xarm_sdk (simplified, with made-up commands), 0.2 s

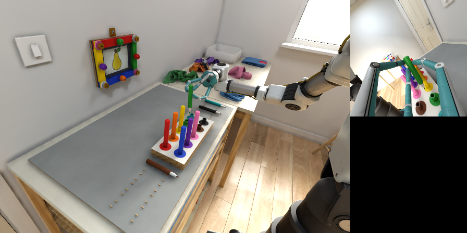R 480 -236 212, 9 100 -5, 43 -8 -90, 21, tips 0 -17 199, 16 9 200, -14 7 199. Base. Camera 234 390 529, 37 -75 -56, -86 -50 9
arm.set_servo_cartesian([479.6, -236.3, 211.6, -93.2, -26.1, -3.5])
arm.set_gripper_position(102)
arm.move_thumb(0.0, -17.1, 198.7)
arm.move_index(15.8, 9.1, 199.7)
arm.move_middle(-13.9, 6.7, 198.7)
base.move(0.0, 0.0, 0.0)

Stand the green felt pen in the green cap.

arm.set_servo_cartesian([478.2, -242.7, 190.3, -91.1, -30.3, -4.0])
arm.set_gripper_position(31)
arm.move_thumb(0.0, -15.1, 198.1)
arm.move_index(9.3, 5.3, 197.8)
arm.move_middle(-9.7, 5.9, 197.5)
